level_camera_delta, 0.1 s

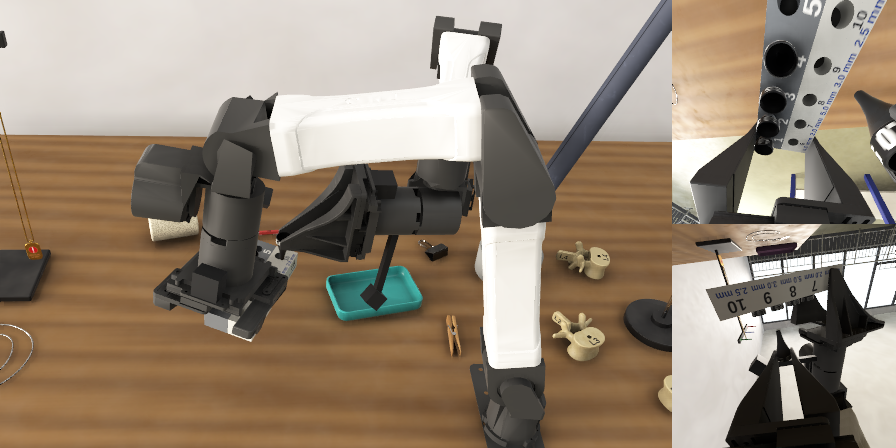R -29 484 629, -99 -6 -16, 15 9 -98, 18. L -88 553 569, -13 99 -10, 94 9 -32, 60. Camera 685, 3 59 81, 100 -5 0

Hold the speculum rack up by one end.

R499497499499499501497 L501499500500499500490
